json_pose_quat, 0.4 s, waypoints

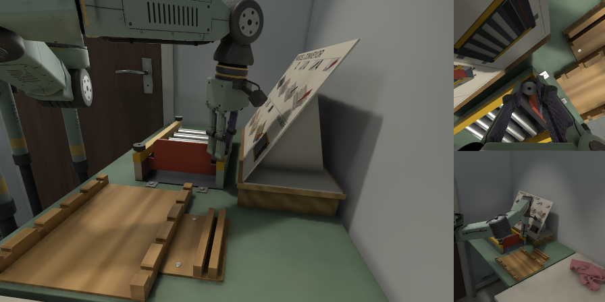R 674 -90 97, -7 6 -100, -57 -82 -1, 25. Base. Camera 734 -554 268, -10 93 -36, 99 13 7
{"arm": {"position": [0.674, -0.090, 0.097], "rotation": [0.017, -0.954, 0.296, 0.040], "gripper": 0.025}, "base": [0.000, 0.000, 0.000]}

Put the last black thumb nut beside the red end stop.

{"arm": {"position": [0.674, -0.090, 0.091], "gripper": 0.015}}
